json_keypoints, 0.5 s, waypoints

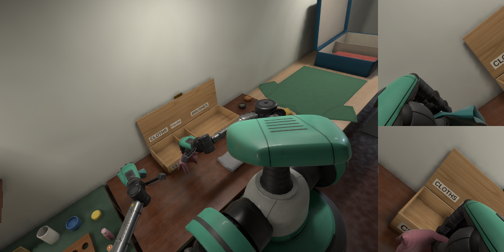R 499 0 972, 25 2 -97, 97 6 25, 0, tips 14 37 125, 20 51 126, 3 51 126, -12 47 121, -27 49 109. L 560 248 1001, 58 -7 -81, -81 8 -59, 0, tips 15 -34 124, 24 -48 125, 3 -49 125, -13 -47 122, -28 -49 109. Base. Camera -71 297 1692, 65 -40 -65, -62 -77 -15
{"right": {"points": [468.4, -2.0, 1087.6, 489.2, -0.1, 969.0, 508.5, 1.0, 974.1], "thumb": [14.5, 36.5, 125.3], "index": [19.9, 51.3, 125.9], "middle": [3.2, 51.3, 126.2], "ring": [-12.2, 46.9, 121.3], "little": [-27.2, 48.6, 109.4]}, "left": {"points": [490.4, 256.3, 1098.5, 552.2, 249.1, 995.4, 568.4, 247.6, 1007.2], "thumb": [14.5, -34.4, 124.4], "index": [23.6, -48.2, 125.0], "middle": [3.3, -49.4, 125.5], "ring": [-12.6, -47.2, 122.0], "little": [-27.5, -49.2, 109.2]}, "base": [0.0, 0.0, 0.000]}

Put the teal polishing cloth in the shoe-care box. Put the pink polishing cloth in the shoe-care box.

{"right": {"points": [442.0, -7.7, 1087.8, 462.5, -6.0, 969.1, 481.8, -4.8, 974.2], "thumb": [17.2, 61.6, 115.6], "index": [19.3, 35.4, 120.0], "middle": [4.3, 43.7, 122.3], "ring": [-12.2, 47.4, 121.1], "little": [-27.1, 48.6, 109.4]}, "left": {"points": [490.2, 256.6, 1098.7, 552.1, 249.5, 995.6, 568.2, 248.0, 1007.3], "thumb": [17.2, -57.0, 115.9], "index": [19.4, -35.9, 119.6], "middle": [4.4, -42.9, 121.9], "ring": [-12.6, -47.1, 122.0]}, "base": [25.1, 4.7, 0.000]}
